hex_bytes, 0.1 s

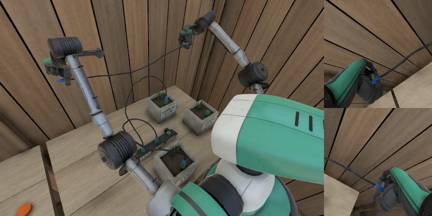R 146 341 866, 0 98 17, -55 -14 82, 1, tips 17 36 105, 19 57 107, 7 45 63, -10 43 56, -22 42 50. L -364 347 478, -28 96 -6, 62 14 -77, 2, tips 17 -35 105, 19 -59 107, 7 -45 62, -10 -43 55, -22 -42 51. Base. Camera 722, 4 70 71, 100 -5 0

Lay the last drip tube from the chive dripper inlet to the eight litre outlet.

800800800800800800FFD800800800800800800800800800800800800800800800800800800800800800FFF8008008008008008008008008008008008008008008007C97E4800
